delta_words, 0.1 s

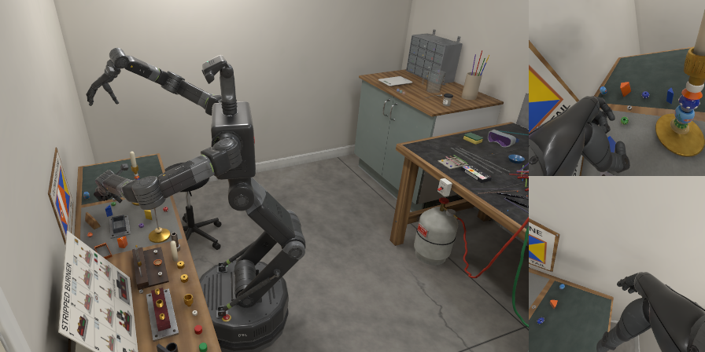R -752 670 1813, 0 100 0, -100 0 -9, 96, tips 15 -12 123, 21 106 124, 4 106 125, -13 107 122, -28 104 102. L -688 1027 1541, 16 94 31, 82 5 -57, 26, tips 16 -19 106, 16 -75 108, 6 -43 74, -10 -41 66, -21 -39 60. Base. Camera 1943, -1 51 86, 100 1 0

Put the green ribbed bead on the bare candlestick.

R right 0 tipaway 0 L left 23 down 24 away 26 tipnear 1 ccw 4 open 1t500500500m500500500r500500499l500500500 B500500500
